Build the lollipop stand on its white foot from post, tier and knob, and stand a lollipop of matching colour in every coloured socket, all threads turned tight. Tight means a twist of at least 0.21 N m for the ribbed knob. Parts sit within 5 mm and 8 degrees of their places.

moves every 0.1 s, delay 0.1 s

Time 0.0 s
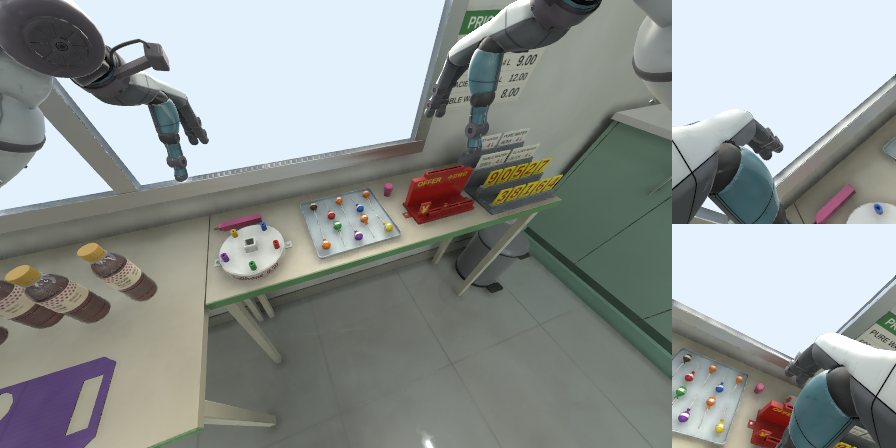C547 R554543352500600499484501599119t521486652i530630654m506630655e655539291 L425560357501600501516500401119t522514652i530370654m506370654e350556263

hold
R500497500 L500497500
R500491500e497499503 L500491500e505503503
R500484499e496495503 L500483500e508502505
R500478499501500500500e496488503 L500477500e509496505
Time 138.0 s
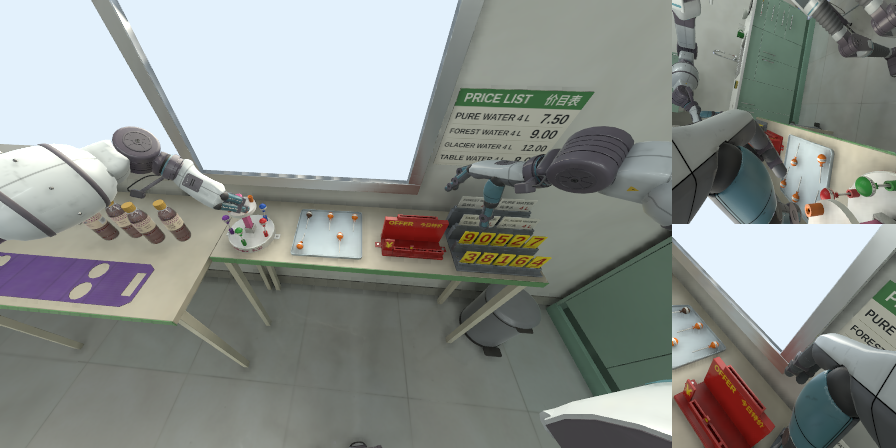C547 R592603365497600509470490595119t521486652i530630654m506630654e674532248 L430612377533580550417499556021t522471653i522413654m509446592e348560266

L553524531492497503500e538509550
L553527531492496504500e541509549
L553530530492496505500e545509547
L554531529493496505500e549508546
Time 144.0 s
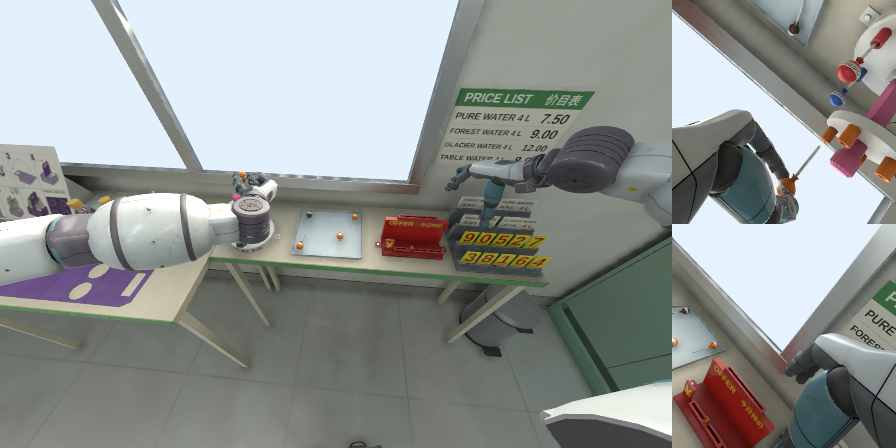C547 R592603365497600509470490595119t521486652i530630654m506630654e674532248 L430602395427493568437465430009t521462653i524421655m509445578e360561285

hold
hold
L500502501
L501503501
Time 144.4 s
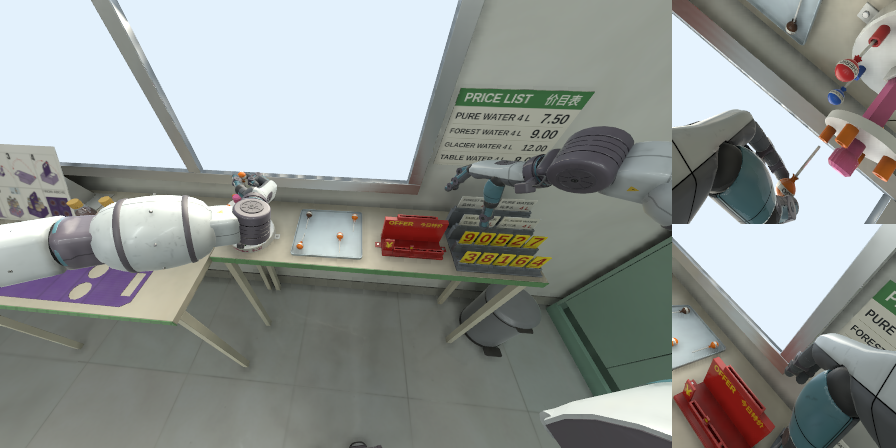C547 R592603365497600509470490595119t521486652i530630654m506630654e674532248 L429603395427492568438466429009t521462653i524421655m509445578e361562285

L501504501
L500505500
L500506500t502491497
L500507500
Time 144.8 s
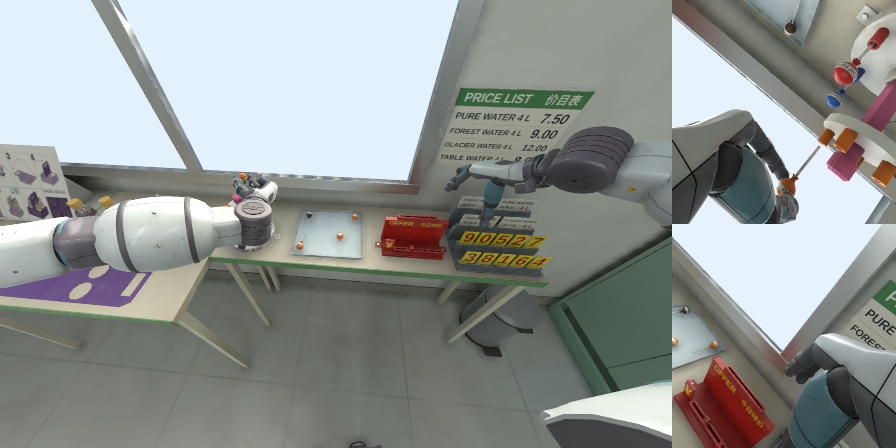C547 R592603365497600509470490595119t521486652i530630654m506630654e674532248 L430604395427492568438465429009t521462653i524421655m509445578e361563285

hold
hold
L500500500
hold
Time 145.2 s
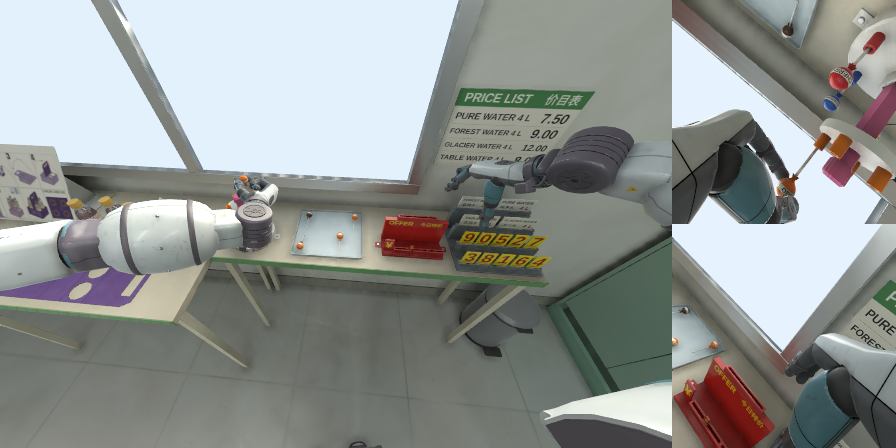C547 R592603365497600509470490595119t521486652i530630654m506630654e674532248 L430606395427492568438465429009t522463652i524421655m509445578e362564285

hold
L500504500
L500510500
L500512500
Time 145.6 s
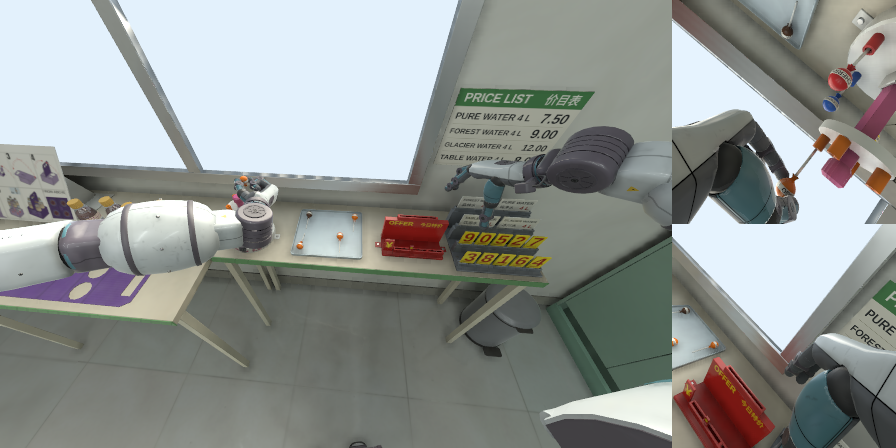C547 R592603365497600509470490595119t521486652i530630654m506630654e674532248 L429607395427492568438465429009t522463652i524421655m509445578e362564285

L500511500t502492498i501509497
L500506500t501496499i501504499
Lt499500500i500499500
Lt499500500
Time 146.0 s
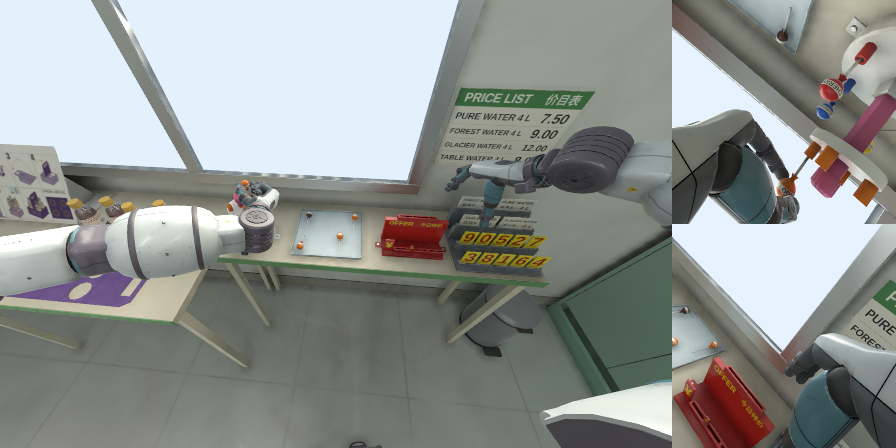C547 R592603365497600509470490595119t521486652i530630654m506630654e674532248 L430611395427492568438466429010t522463652i524420654m509445578e362566285

L500501500t500501500i500499500
hold
Lt501502500i500498500
Lt500505500i499495500m500501502
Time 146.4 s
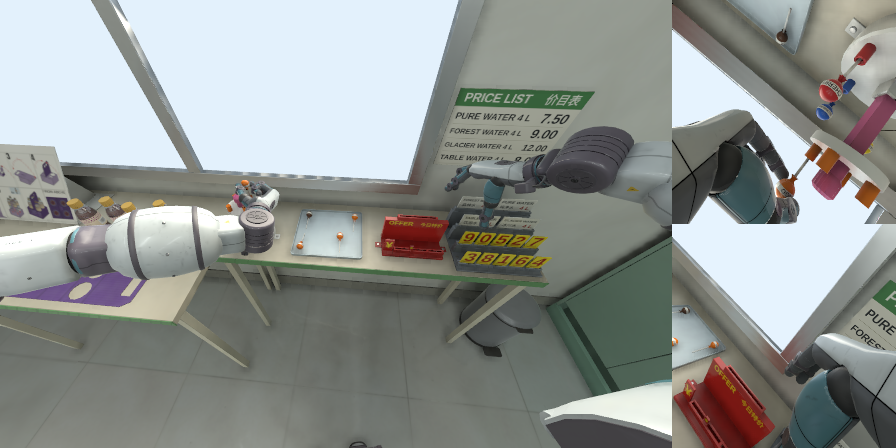C547 R592603365497600509470490595119t521486652i530630654m506630654e674532248 L430611395427492568438465429012t522465652i524419655m509445578e362567285

Lt500505500i499495500m500501507
Lt499504501i499496500m500502509
Lm500501509
L504500496t500501500m500499507e501498503
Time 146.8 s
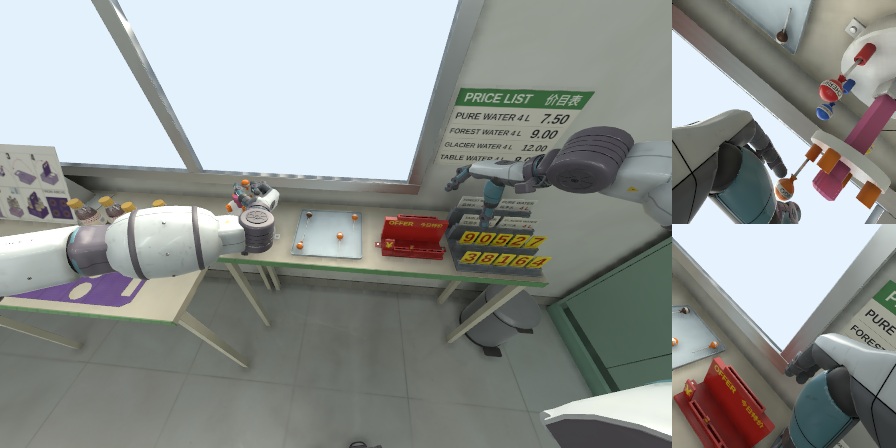C547 R592603365497600509470490595119t521486652i530630654m506630655e674532248 L430611395427492568438465429020t521470653i523413655m509447587e362567285

L510501491t500501500e503500504
L516503486501499497500e506506505
L520504484502497493500m500500501
L519509485504494484500
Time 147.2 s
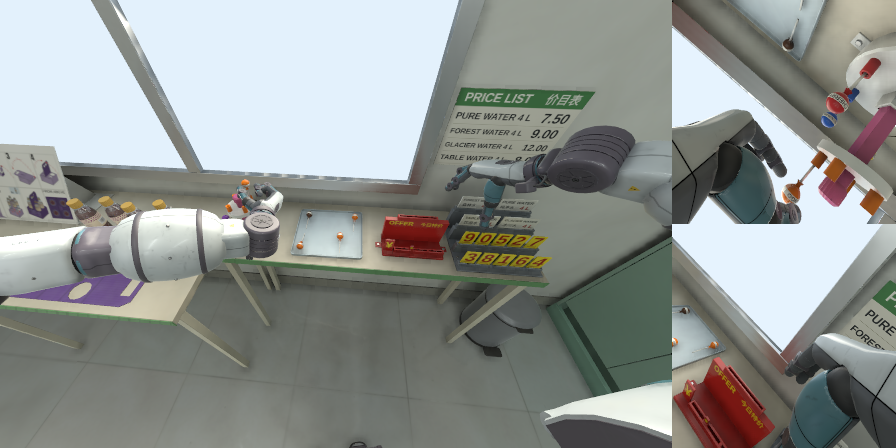C547 R592603365497600509470490595119t521486652i530630654m506630654e674532248 L434611391426494567438468429022t521471653i522413655m509445592e363567286

L516512488507490475500
L513514490509488469500e513531499
L512515490509487468500e512530497
L512514490509488468500e512530495
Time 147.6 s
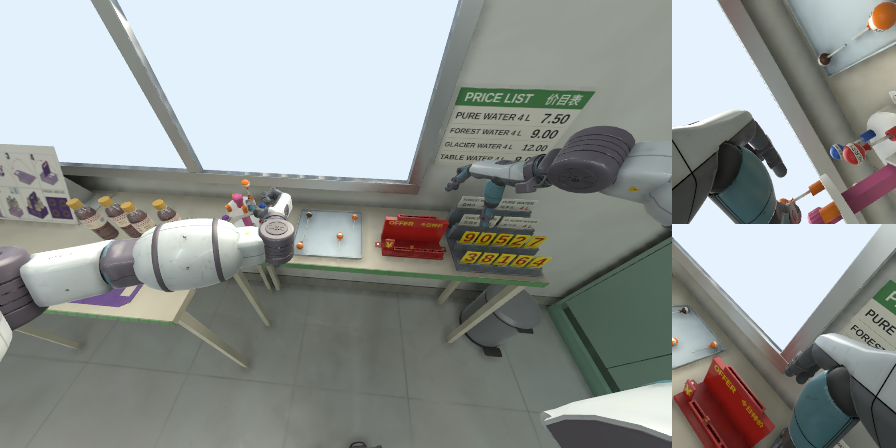C547 R592603365497600509470490595119t521486652i530630654m506630654e674532248 L440617385419517556442498418022t521471653i522413655m509446592e368578287

L512515490509488467500e511532493
L511515490509487467500e511532491
L511514490509487468500e511531489
L511514490509488469500e510530487
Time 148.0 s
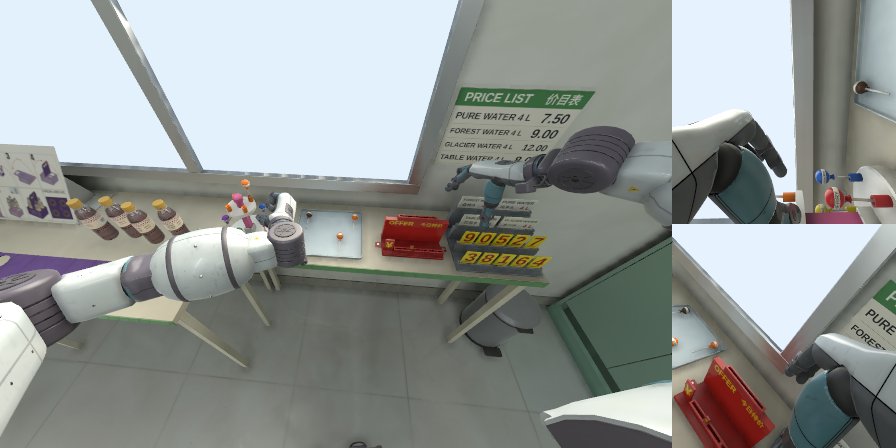C547 R592603365497600509470490595119t521486652i530630654m506630654e674532248 L446625381426549546466531411022t521471653i522413655m509446592e373591284

L509516490509488468500e508530484
L509516489509488468500e507530482
L508515489510487468500e507529480
L509516488509487468500e508529478
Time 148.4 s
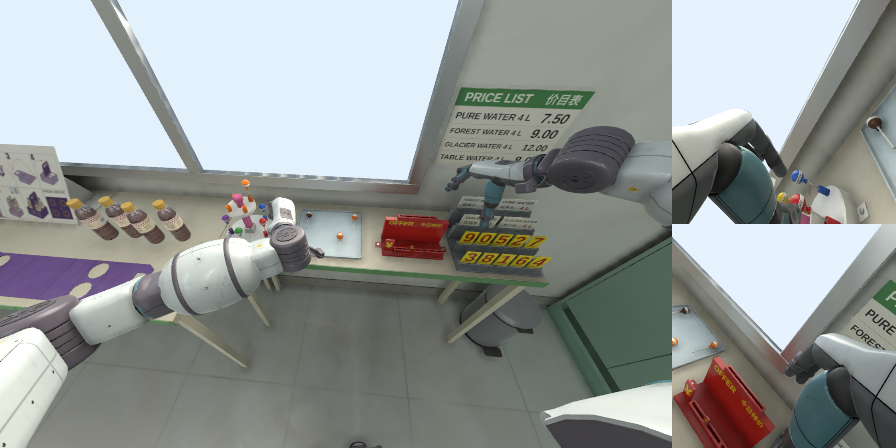C547 R592603365497600509470490595119t521486652i530630654m506630654e674532248 L451632376447574542501550413022t521471653i522413655m509446592e376603278

L509517488509488468500e507529476
L509517488509488468500e507529474
L508519488509487468500e508529471
L507518489509487468500e508528469
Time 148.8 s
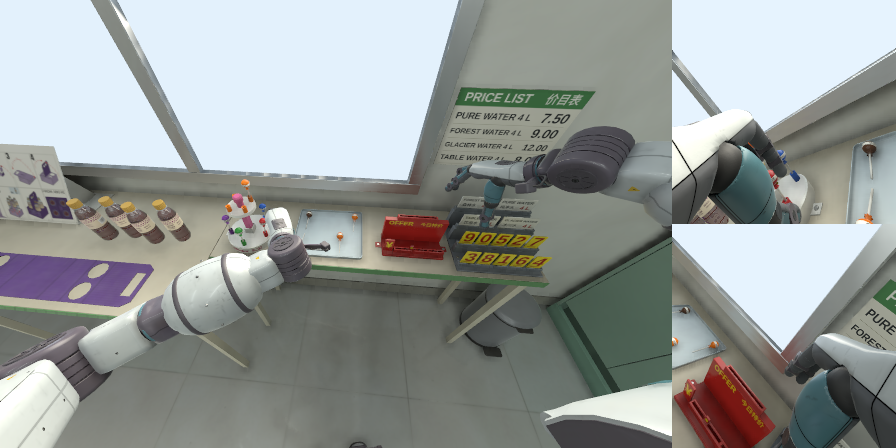C547 R592603365497600509470490595119t521486652i530630654m506630654e674532248 L456639371478586545541550424022t521471653i522413655m509446592e379615268

L507519488509488468500e508527467
L508518487509488469500e508525466
L508516488509489471500e508522467
L506514490507490476500e508518472
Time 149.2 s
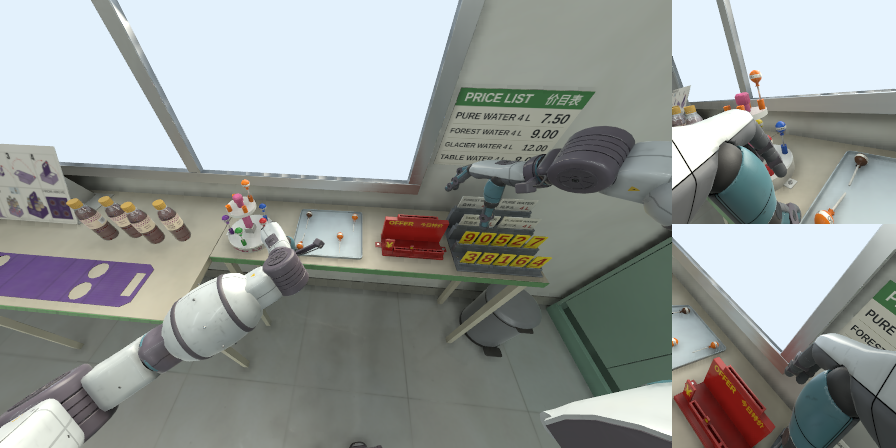C547 R592603365497600509470490595119t521486652i530630654m506630654e674532248 L460647367509583554573532439022t521471653i522413655m509446592e382626254

L505514493505493482500e507515478
L504507497503496489500e505509488
L502504498501498496500
hold
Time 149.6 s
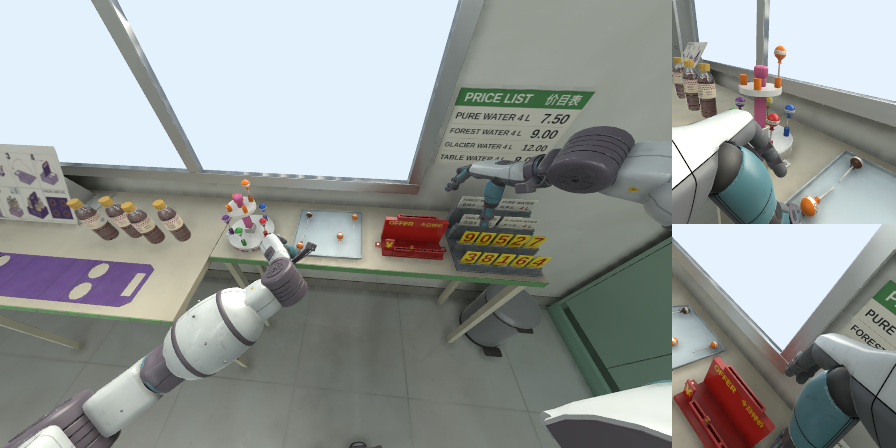C547 R592603365497600509470490595119t521486652i530630654m506630655e674532248 L463650365522576561583517448022t521471653i522413655m509446592e385632245

hold
L504509507
L508516514
L511520517
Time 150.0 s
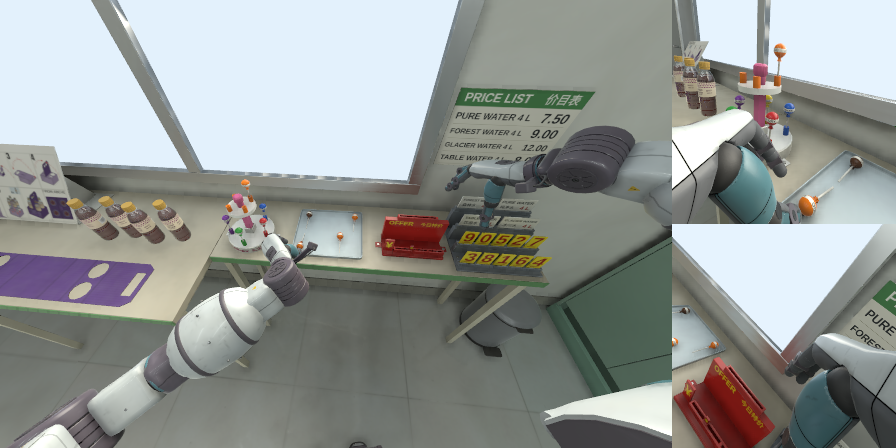C547 R592603365497600509470490595119t521486652i530630654m506630655e674532248 L464653366522576561584518448022t521471653i522413655m509446592e386633246

L510518517t500498500i500502500e514504510
L508516513e511503509
L506511509t501494499i501505499m500500499e508502506
L503507504t500499500i500501500m500500501e505502503
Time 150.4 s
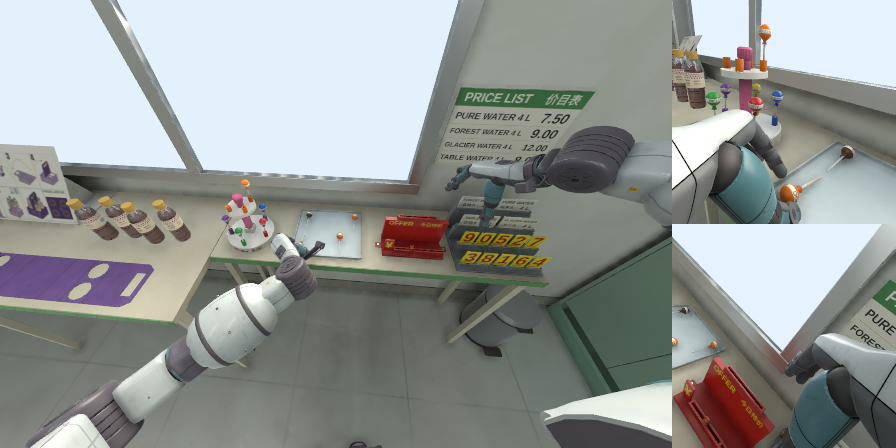C547 R592603365497600509470490595119t521486652i530630654m506630654e674532248 L467660373522576561584518448019t522469653i523414655m509446592e392635249

Lt499498500i500503500m499500500e502500501
Lt499495499i500506499m500500496
Lt499495499i501507499
Lt499492498i501509498m500500496
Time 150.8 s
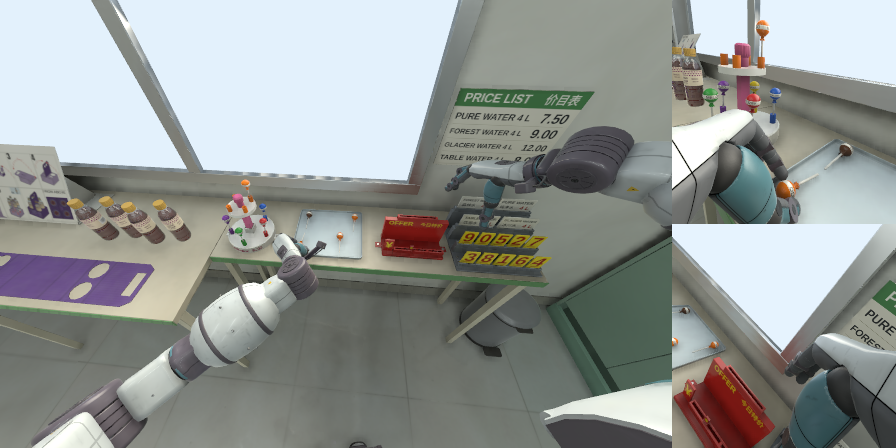C547 R592603365497600509470490595119t521486652i530630654m506630654e674532248 L468661374522576561584517448011t523464652i523420654m509446590e393636250

Lt499492498m500500496
Lm500500496
Lt499492498i501507498m500500496
Li501508498m500500496
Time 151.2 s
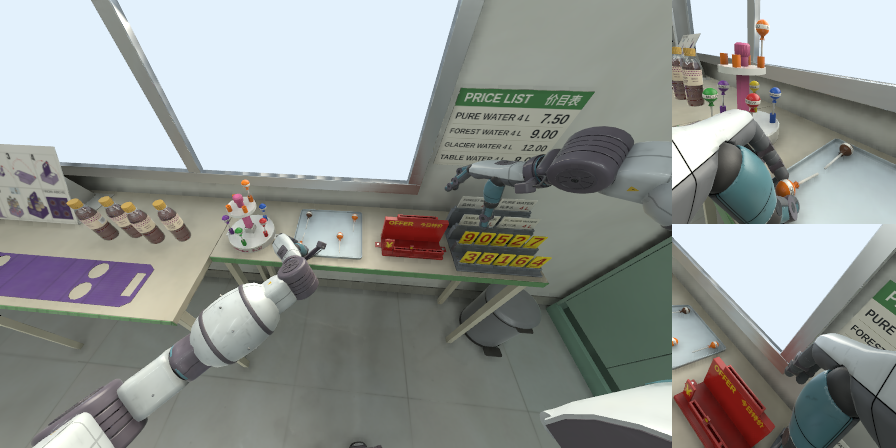C547 R592603365497600509470490595119t521486652i530630654m506630654e674532248 L468661374522576561584518448008t523462652i523421654m509446585e393636250

Lm500500496
Lm500500497
Lm500499498
L500499500
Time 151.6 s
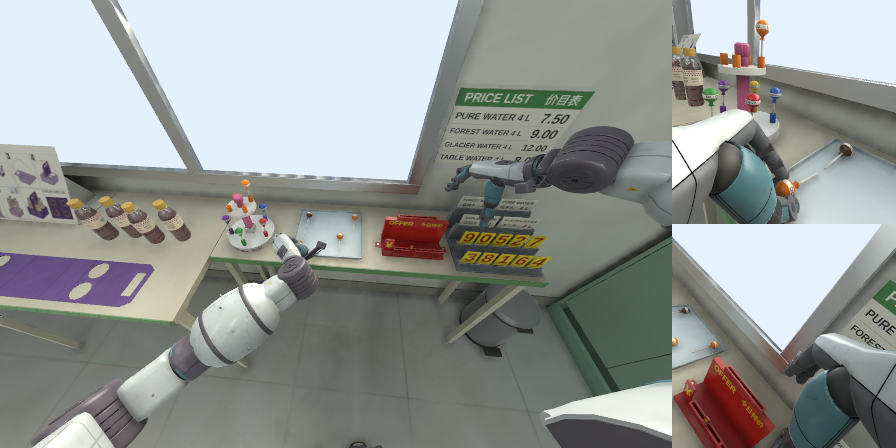C547 R592603365497600509470490595119t521486652i530630654m506630654e674532248 L468661373522576561584518448008t523463652i523422654m509445580e393636250

L500493500
L499485501500500501500t500493499i501506499m500499499
L498476503499501502500t501497500i500502500e495493511
L496472506496503504500t501498500i500501500m500500501e491487517
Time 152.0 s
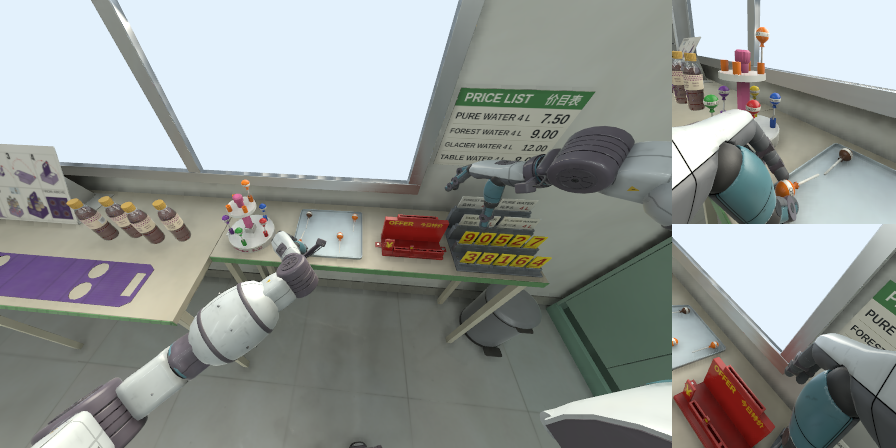C547 R592603365497600509470490595119t521486652i530630654m506630654e674532248 L468657374521577561583518448009t522463652i523421654m509444579e393635250

L489467514492507508500i500502500e486478526
L483462522488511512500m500501502e481468534
L478455528484515516500e478458544
L476449531481517518500t501496499i501504498e480450550
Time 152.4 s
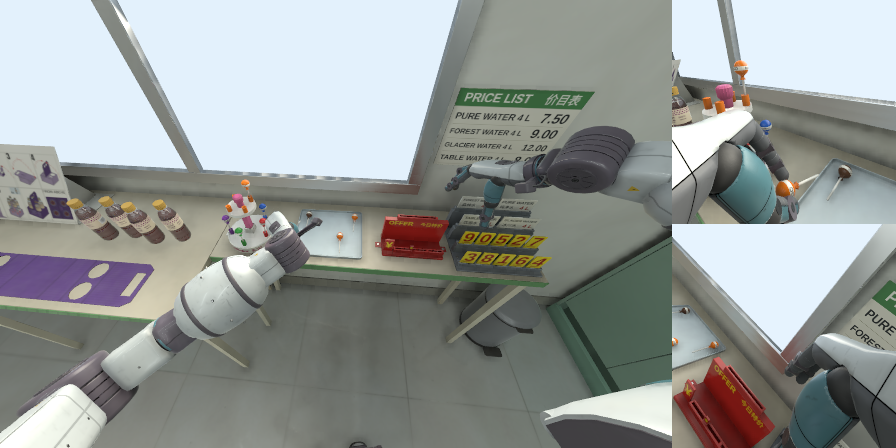C547 R592603365497600509470490595119t521486652i530630654m506630654e674532248 L463643380516586548574522436010t522463653i523421655m509445580e388627260

L474445533479518520500t501495499i501505498m500499499e484444551
L474444533479518520500t501493498i501506498e490442550
L474445533479519520500t501492498i501507499e494441547
L474448532479519520500t501491498i501508498m500500499e499442544
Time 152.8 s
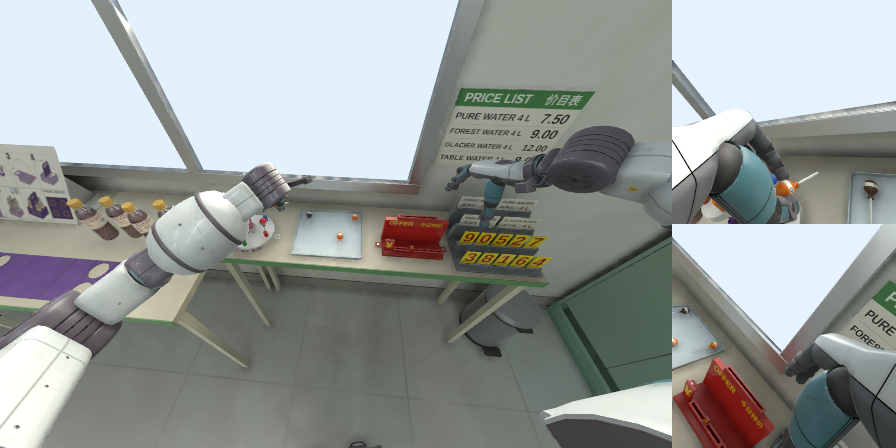C547 R592603365497600509470490595119t521486652i530630654m506630654e674532248 L451621392498598519549518415009t522462652i524422654m509444580e381605281

L473449531480519520500e502442540
L472455527480519520500t501490498i501509498
L470466521481518519500
L470476515483517517500
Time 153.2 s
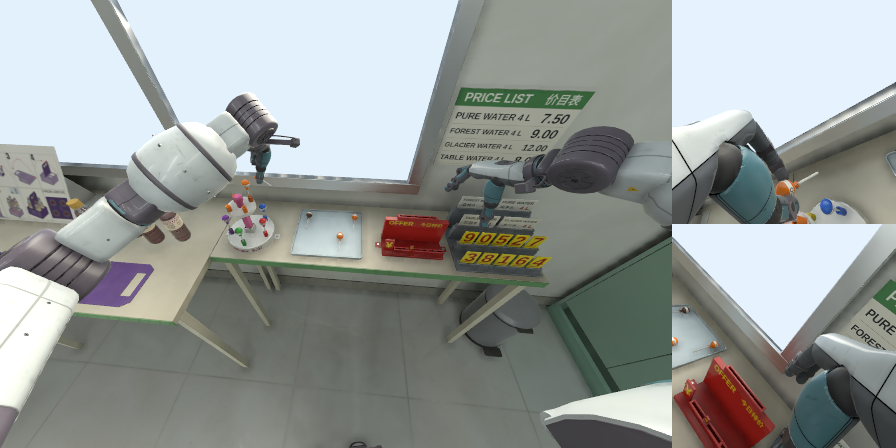C547 R592603365497600509470491595119t521486652i530630654m506630654e674532248 L438602402471596495520501402008t523462653i523422654m509444579e381581297

L468489506484517517500t501490498i501509498
L467497498484517516500
L470504490484516514500
L475506485486514511500t501492498
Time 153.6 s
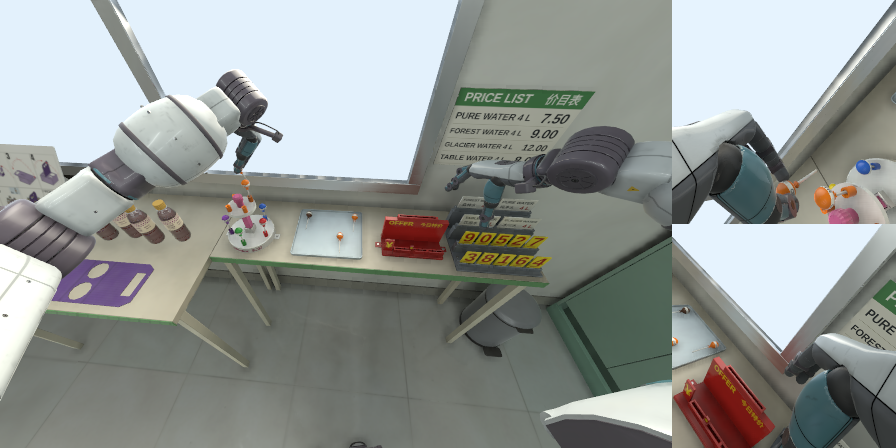C547 R592603365497600509470490595119t521486652i530630654m506630655e674532248 L424597404447583483499479402007t523461653i523422654m509444579e380569302

L483508485489510508500t501493498i501508498e489492494
L490506489493506505500t501496499i501504499
L496504494496503503500m500500501
Lt500497499i500504499
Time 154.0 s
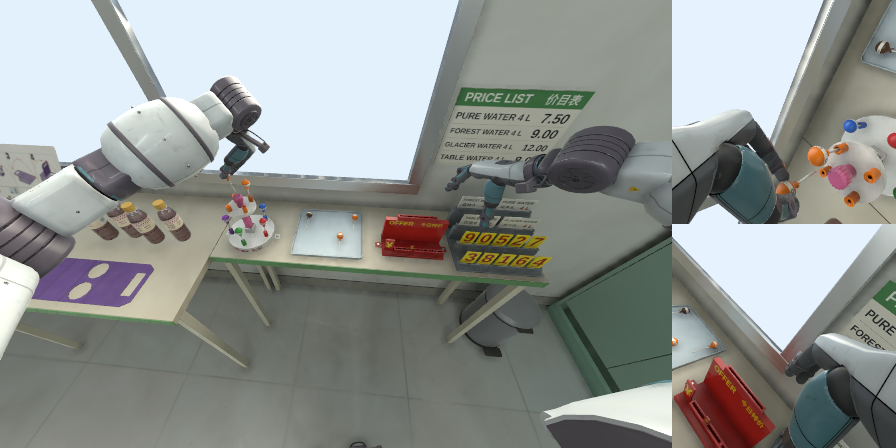C547 R592603365497600509470490595119t521486652i530630654m506630654e674532248 L417599398436574480489465407008t523461653i524422655m509444579e376565300

Lm500501502
hold
Lt501495499
L498501502499500500500
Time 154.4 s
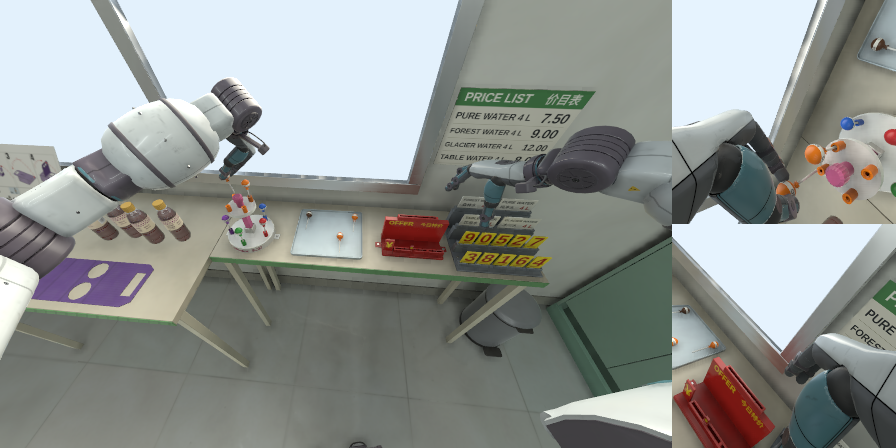C547 R592603365497600509470490595119t521486652i530630654m506630654e674532248 L417600398435573480489464407008t523462653i523422654m509445581e376565299

L498503503498500500500
L499505503
L500506501
L499506500
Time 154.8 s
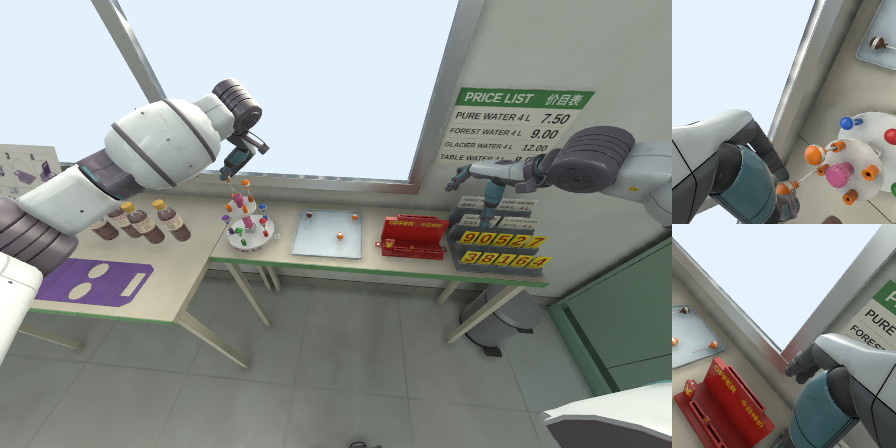C547 R592603365497600509470490595119t521486652i530630654m506630654e674532248 L416601399435573478489463408007t523461653i523422655m509445581e377566300

L499505500
L499504500
hold
Lm500500501
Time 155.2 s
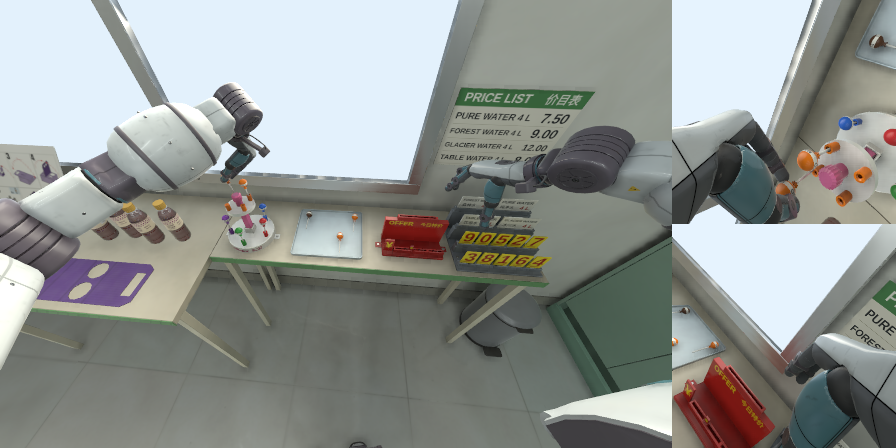C547 R592603365497600509470490595119t521486652i530630654m506630654e674532248 L416603399435573479489463408007t523462653i523422654m509445581e377567300

L500501500t501494499i501506499m500499500
Lt501492498i501508498m500499499
L500498500t501490498i501508498m500499498
L500495500t501489497i501509498
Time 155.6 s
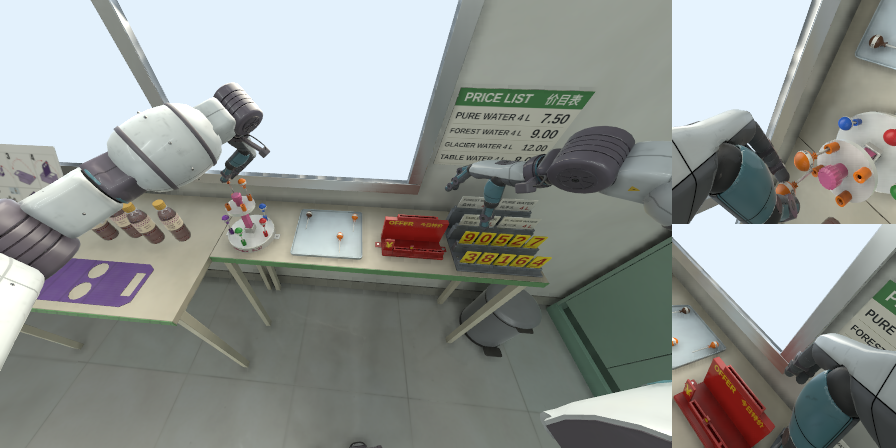C547 R592603365497600509470490595119t521486652i530630654m506630654e674532248 L416603399435573479489463408008t523462653i524423654m509444580e377567300

L500492500t501490497i501507498
L500492500t500495499i500504499m500500499
L500495500t500496499i500504499m500501500
Lm500501501
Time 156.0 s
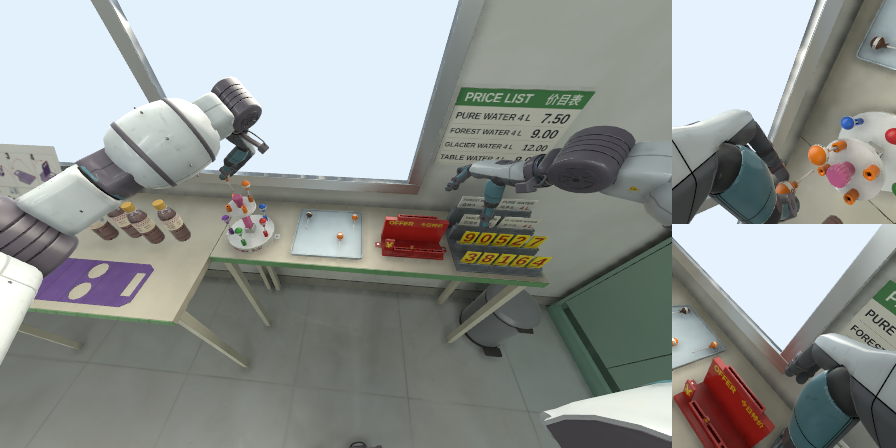C547 R592603365497600509470490595119t521486652i530630654m506630654e674532248 L416600399435573479489463408008t523461653i523422655m509444579e377566300

Lm500501502
Lm500500502
hold
hold
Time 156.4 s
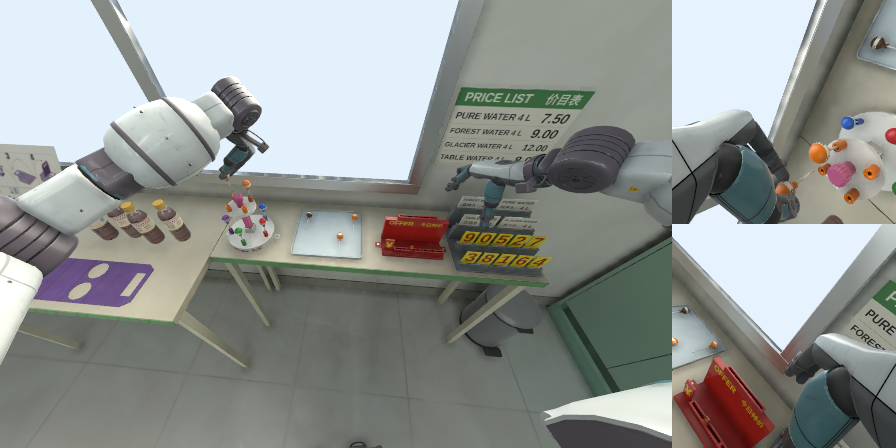C547 R592603365497600509470490595119t521486652i530630654m506630654e674532248 L416600399435573478489463408007t523461653i523422655m509445581e377566300

L500500500498500499500
L500501500495500499500
L500501501493500498500
L501502501493500498500
L501503501495500499500
